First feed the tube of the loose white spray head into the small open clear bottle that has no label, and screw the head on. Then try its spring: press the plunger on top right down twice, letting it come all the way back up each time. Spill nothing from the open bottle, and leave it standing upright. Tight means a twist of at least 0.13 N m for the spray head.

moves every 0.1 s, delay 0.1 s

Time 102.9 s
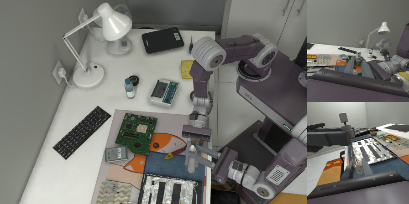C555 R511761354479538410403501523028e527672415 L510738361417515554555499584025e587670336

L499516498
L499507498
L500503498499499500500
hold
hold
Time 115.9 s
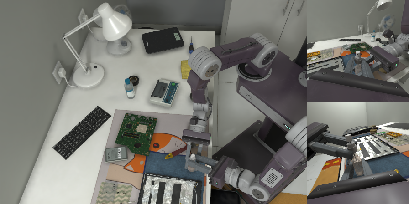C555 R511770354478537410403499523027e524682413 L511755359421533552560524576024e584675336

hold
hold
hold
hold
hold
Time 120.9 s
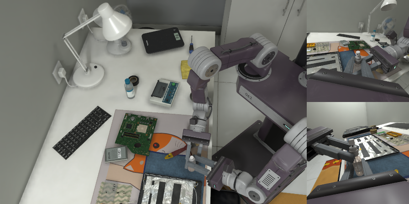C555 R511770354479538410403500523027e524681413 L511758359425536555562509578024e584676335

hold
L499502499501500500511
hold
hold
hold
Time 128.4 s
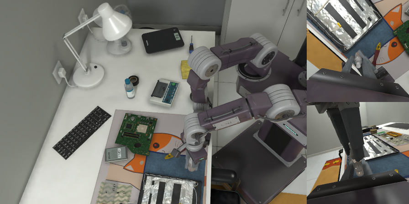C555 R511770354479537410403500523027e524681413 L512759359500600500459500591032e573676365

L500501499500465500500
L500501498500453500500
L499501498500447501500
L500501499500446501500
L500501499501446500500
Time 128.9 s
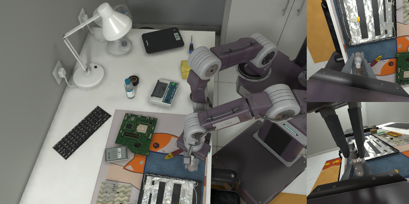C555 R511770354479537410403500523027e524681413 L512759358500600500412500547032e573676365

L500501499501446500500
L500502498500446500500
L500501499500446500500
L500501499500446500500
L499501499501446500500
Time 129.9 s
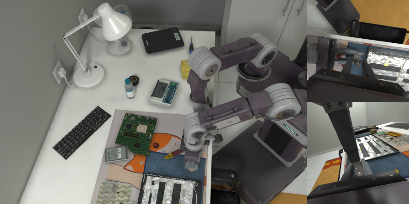C555 R511770354479537410403500523027e524681413 L512759358499600499486499401032e573675365

L500501499500446500500
L500501499500446500500
L500501499500446500500
L500501498501446500500
L500501498501446500500
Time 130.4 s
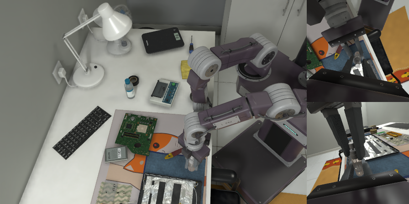C555 R511770354479537410403500523027e524681413 L512759359500600499574499432032e573676365

L500501499500445500500
L499501499500447500500
L499501499500456500500
L500501498500467500500
L500502498500481500500
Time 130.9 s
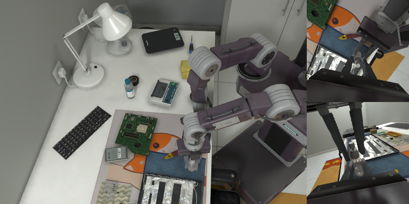C555 R511770354479537410403500523027e524681413 L512759359501600500599500517032e573676365

hold
L500501499
hold
hold
L499501499500500500485
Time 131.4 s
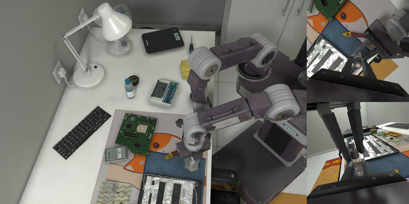C555 R511770354479537410403500523027e524681413 L512759358501600500594500533032e573676365

hold
hold
hold
L500501498500505500500
L500501498500515500493
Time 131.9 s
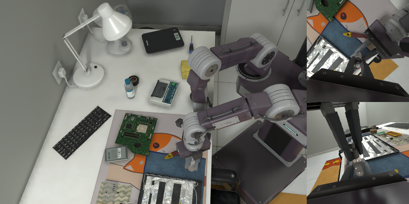C555 R511770354479538410403500523027e524681413 L512759359501600499594500533022e573676365

L500501498500529500504
L500502499500543500500
L500502499500552500500
L500501499500556500500
L500501498500556499500
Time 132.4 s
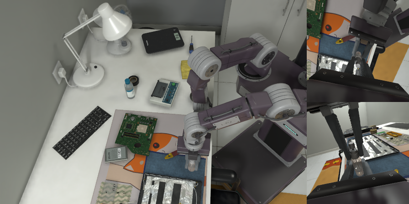C555 R511770354479537410403499523027e524681413 L512759359500600499597500477022e573676365

L500502498500556499500
L500502498500556499500
L500501498500556500500
L501501498500556500500
L501501498499556500500
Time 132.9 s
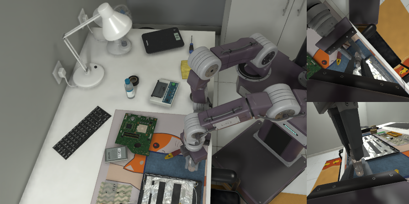C555 R511770354479537410403500523027e524681413 L512759359499600500533500406022e573676365

L501502498499556499500
L500502498499556499500
L500502498499556499500
L500502497499557500500
L501501497499557500500
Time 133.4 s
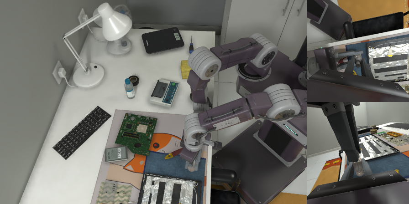C555 R511770354479537410403500523027e524681413 L512759359500600501439500421022e573676365

L501501497499556500500
L500502497499554500500
L500502497499551500500
L500501497499545500500
L500501497499538500500
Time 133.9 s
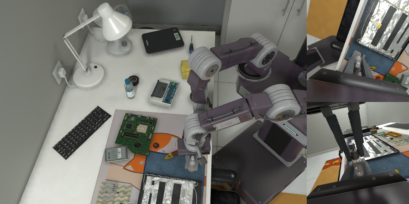C555 R511770354479537410403499523027e524681413 L512760359500600501400500506022e573676364

L500501497499532500500
L499501497499528500500
L499502497499524500500
L500502497499521500500
L500501497499517500500
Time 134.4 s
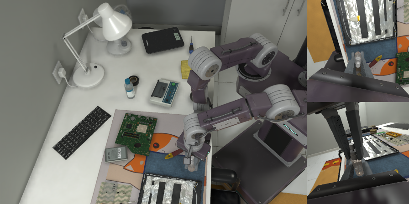C555 R511770354478537410403499524027e524681413 L512760359500600501419500558022e573677364

L500501497500511500500
L500501497500506500500
hold
hold
L500501498499501500510
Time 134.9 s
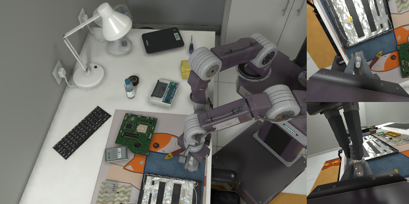C555 R511770354477538410403499524027e524681412 L512760359500600501429499570022e573676364

hold
hold
hold
hold
L500497499
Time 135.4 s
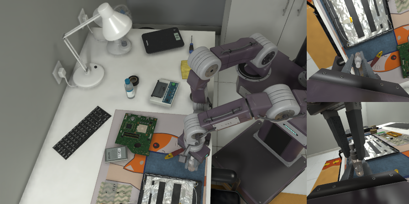C555 R511770354479537410403500523027e524681413 L512760359500600500429500571032e573676364

L500491499500500500496
L499481499
L499475498
L500478498
L500485498
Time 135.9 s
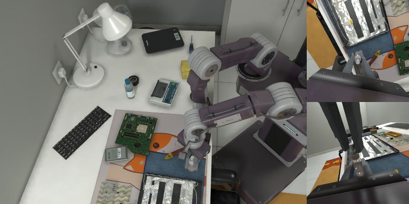C555 R511770354479537410403500523027e524681413 L512753359500600500430500571028e574674365

L500493499
hold
hold
L500501499500500500471
hold
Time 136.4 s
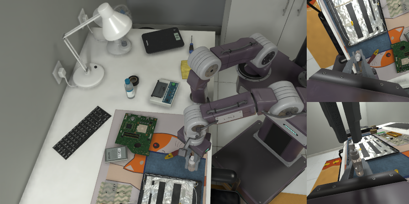C555 R511770354479537410403500523027e524681413 L512748359500600500430500571028e574673365

hold
hold
hold
hold
hold
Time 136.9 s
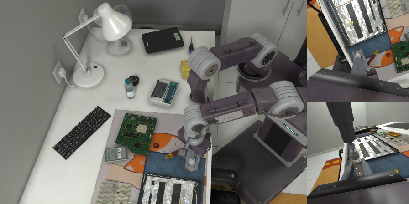C555 R511770354479537410403500523027e524681413 L512748359500600500430500571000e574673365

hold
L500504498
L500507498
L500511498
L500513499
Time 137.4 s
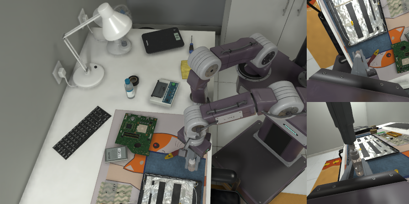C555 R511770354479537410403500523027e524681413 L512749359500600500430500571000e574673365

L500516499
L500519499
L499519498
L499521498
hold
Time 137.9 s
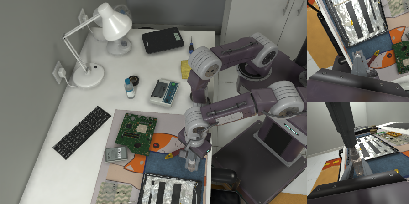C555 R511770354478537410403500523027e523682413 L512751359499600500430500571000e574673365

hold
L500517498
L500514498
L500508499
L500502499
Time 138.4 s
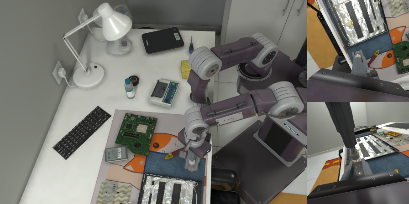C555 R511770354478537410403499523027e523682413 L512751358499600500430500571000e574674365

L500498499
L500493499
L500494499
L500495499
L500500498
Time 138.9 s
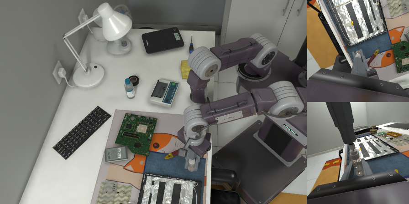C555 R511770354479537410403500523027e524681413 L512748359500600500430500571000e574673365

L500505498
L500511498
L500515499
L499517499
L500519499
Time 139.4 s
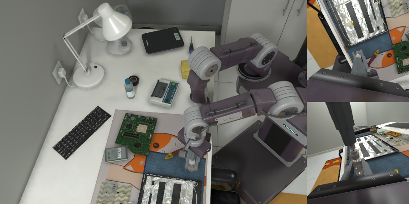C555 R511770354479538410403500523027e524681413 L512750359500600500430500571000e574673365

L500519499
L499521498
hold
L499520499501500499500
hold
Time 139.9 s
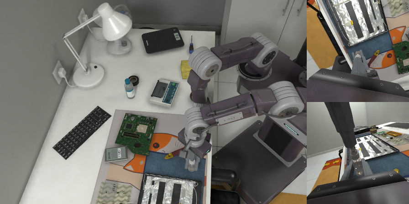C555 R511771354479537410403500523027e523682413 L512751359499600500430500571000e574674365

hold
L500516498
L500511498
L500502498
R501500499 L500492499500500499510
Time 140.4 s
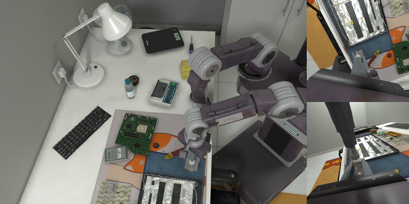C555 R511770354478537410403499523027e523682413 L512751358499600500430499571000e574674364

R501496499 L501483498500500500507
R500490499 L501476495500500503523
R498479499 L505470487499500507500
R493473498500501500500 L509469480498500512540
R477478497500504500500 L511473476498500514500
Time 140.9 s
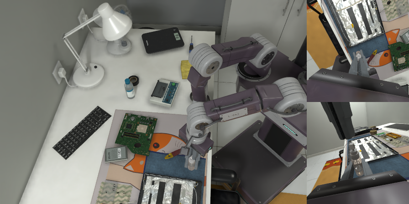C555 R510766354479538410403500523027e525677414 L512742356495600500430497571021e578666364

R461486496500507500500 L511478476498500514506
R449493495500509500500 L507487481498500510500
R444497495500511500500 L503493489499500506500
R441500495500512500500 L501498494
R438500495500512500500
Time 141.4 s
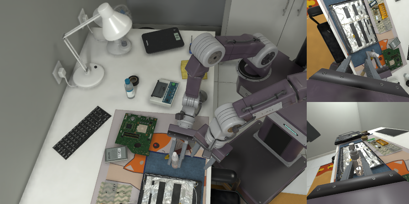C555 R491758353469538413406500534027e526671418 L516731347475597497432484571050e593650362

R437501495500512500500
R436501495501512501500
R438502496501512501500
R440502496500512500500
R443503496500511500500
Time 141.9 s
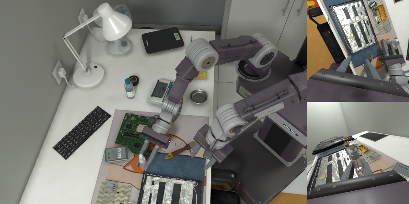C555 R459758352452538421414500551027e522678419 L516731346475597497432484571050e594649362

R446504496500511500500
R450507496500510500500
R456510496500509500500
R467515498500507501500
R478521498500505501500
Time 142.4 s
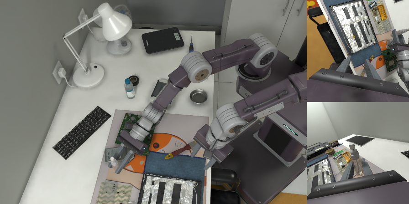C555 R432760351440538430424501565027e517694418 L516731347475597497432484571050e594649362

R489524498
R496523498
R500517499
R500511499
hold
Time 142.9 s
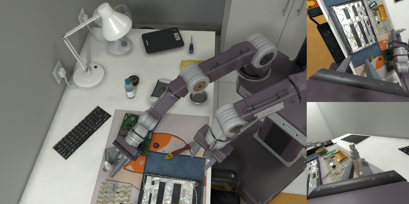C555 R426769351437537432427500568027e517708418 L516731347475597497432484571050e594649362

hold
hold
R500501498501500500527
hold
hold
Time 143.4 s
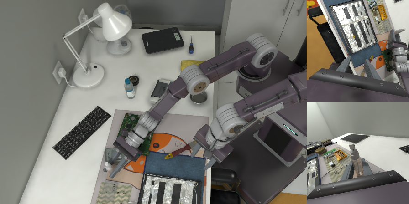C555 R426771351437538432427500568027e517709418 L516731347475597497432484571050e594649362

hold
hold
hold
R503500502500500500505
R508496508
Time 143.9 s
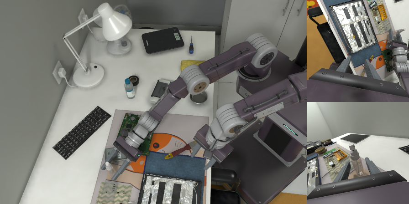C555 R426770351437538432427500568054e517708418 L516731347475597497432484571050e594649362

R516490518500500500510
R524481527
R528474530
R527468528
R521471521
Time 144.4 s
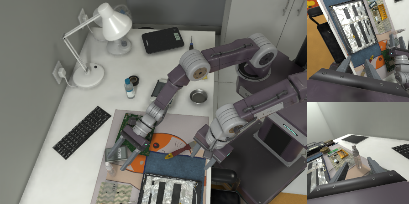C555 R436763362436537433427500569069e517689421 L516731347475597497432484571050e594649362

R513481512
R506491505
hold
hold
hold
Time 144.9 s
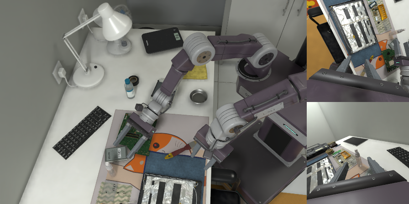C555 R442754368437538432427500568069e520676425 L516731347475597497432484571050e593650362

hold
hold
hold
hold
hold
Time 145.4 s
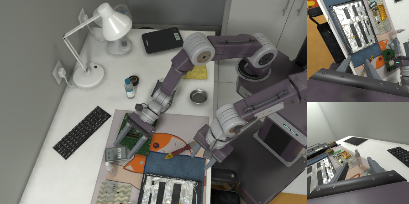C555 R442754368437538432427500568069e520676425 L517731347475597497432484571050e594650362

hold
hold
hold
hold
hold
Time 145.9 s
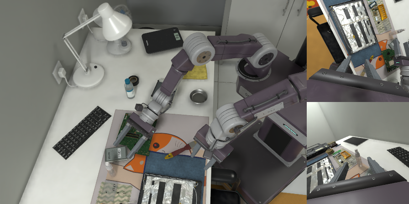C555 R442754368437538432427500568069e520676425 L516731347475597497432484571050e594650362

hold
hold
hold
hold
hold
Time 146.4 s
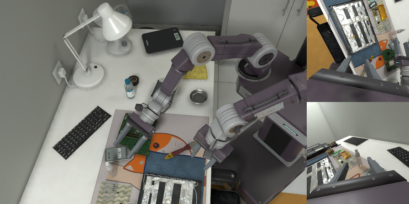C555 R442754368437538432427500568069e520676425 L516731347475597497432484571050e594650362

done
